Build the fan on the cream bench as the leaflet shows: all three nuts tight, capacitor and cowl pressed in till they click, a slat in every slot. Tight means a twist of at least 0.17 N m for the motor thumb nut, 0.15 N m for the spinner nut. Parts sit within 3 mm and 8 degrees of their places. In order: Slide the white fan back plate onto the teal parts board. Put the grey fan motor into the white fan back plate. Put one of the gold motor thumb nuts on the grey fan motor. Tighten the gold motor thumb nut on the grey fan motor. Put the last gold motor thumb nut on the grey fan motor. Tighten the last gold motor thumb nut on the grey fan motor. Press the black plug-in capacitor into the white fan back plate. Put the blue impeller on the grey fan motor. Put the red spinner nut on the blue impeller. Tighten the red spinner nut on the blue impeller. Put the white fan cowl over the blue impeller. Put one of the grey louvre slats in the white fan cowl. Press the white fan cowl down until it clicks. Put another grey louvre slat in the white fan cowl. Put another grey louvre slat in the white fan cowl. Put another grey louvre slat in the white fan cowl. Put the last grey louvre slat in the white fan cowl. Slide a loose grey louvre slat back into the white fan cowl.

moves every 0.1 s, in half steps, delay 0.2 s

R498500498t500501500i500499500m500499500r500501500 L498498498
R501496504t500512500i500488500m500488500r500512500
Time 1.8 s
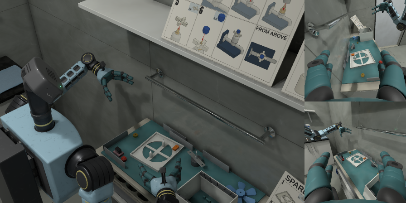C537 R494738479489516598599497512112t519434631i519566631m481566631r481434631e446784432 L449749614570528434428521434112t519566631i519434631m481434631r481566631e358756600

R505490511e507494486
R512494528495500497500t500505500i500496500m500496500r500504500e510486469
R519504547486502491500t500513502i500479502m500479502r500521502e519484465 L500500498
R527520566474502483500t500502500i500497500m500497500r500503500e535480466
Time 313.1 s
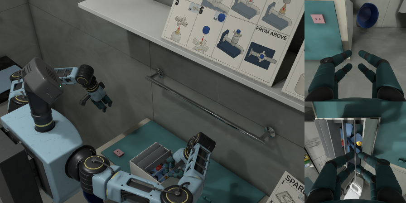C537 R504776511451583526561554442007t518491631i519514631m481508632r481491632e504722426 L429768607524594523431500573014t519515631i519485631m481485631r481515631e342731607

Rt500514493i500481490m500478487r500523487
Ri500483491
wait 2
R500496498500500500500m500478486
R501492496
R499492496500502498500
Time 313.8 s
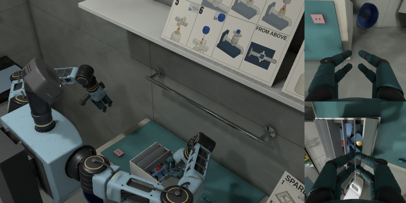C537 R504776511451583526561554442000t518493630i519507629m481507631r481494631e504722426 L429768607524594523431500573014t519515631i519485631m481485631r481515631e342731607

R498492498499504496500
R496494499499506494500
R496494499498508492500
R496494499500508492500
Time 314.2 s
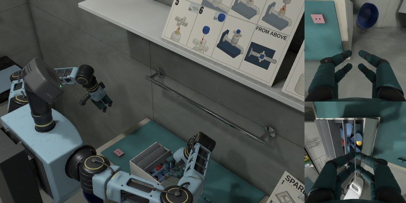C537 R504775511452584526561553442000t518494630i519507629m481507630r481494631e504722425 L429768607524594523431500573014t519515631i519485631m481485631r481515631e342731607

R496494501501508494500
R496494501499506496500
hold
hold
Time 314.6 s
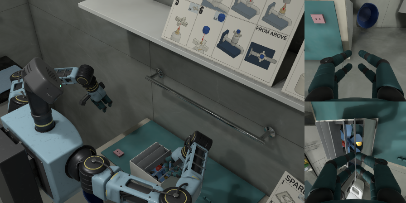C537 R504774511457586528561551439000t518494630i519507629m481507630r481494631e503722424 L429768607524594523431500573014t519515631i519485631m481485631r481515631e342731607

hold
hold
R498500498502500498500
R498500498503502495500
R497500497505504495500
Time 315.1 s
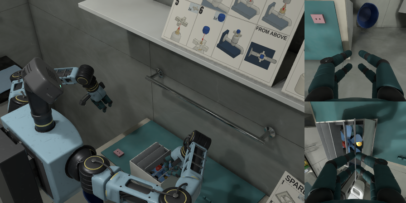C537 R504774512457586528560550438000t518494630i519507629m481507630r481494631e503722424 L429768607524594523431500573014t519515631i519485631m481485631r481515631e342731607

R495500497507506492500
R493502497508506492500
R494506499508506492500
R492508500507504494500
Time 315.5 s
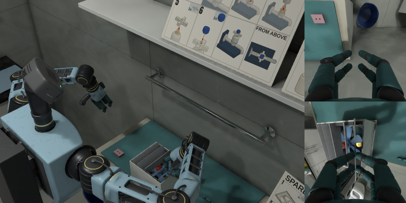C537 R504774512462587532561550438000t518494630i519507629m481507630r481494631e502721421 L429768607524594523431500573014t519515631i519485631m481485631r481515631e342731607

R492510500505504495500
R492510502
R492512502
R492512502
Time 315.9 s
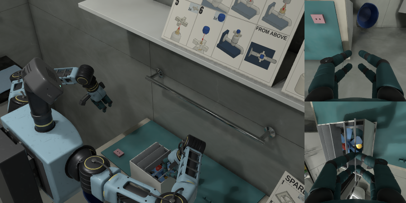C537 R503776512465587536561550438000t518494630i519507629m481507630r481494631e500722419 L429768607524594523431500573014t519515631i519485631m481485631r481515631e342731607

R492510502
R494508501
hold
hold
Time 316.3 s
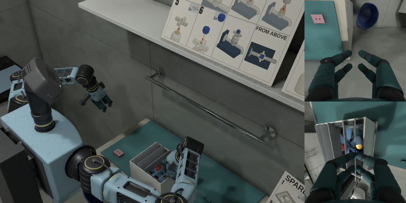C537 R502778512465587536561550438000t518494630i519507629m481507630r481494631e500722419 L429768607524594523431500573014t519515631i519485631m481485631r481515631e342731607

Rt500512494
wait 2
R498498500t500506497i500491496m500488494r500512494
Rt500501500i500501500m500501500r500501500
R498494500t500498500i500502500m500502500r500498500
R500492498t500496500i500504500m500504500r500496500
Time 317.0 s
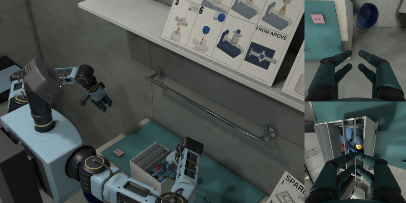C537 R501778513465587536561550438000t518493630i519508629m481508630r481494631e501722419 L429768607524594523431500573014t519515631i519485631m481485631r481515631e342731607

R500492498t500496500
Rr500497500
Rt500497501i500501501m500502500r500496500
Ri500501501m500502500r500496500
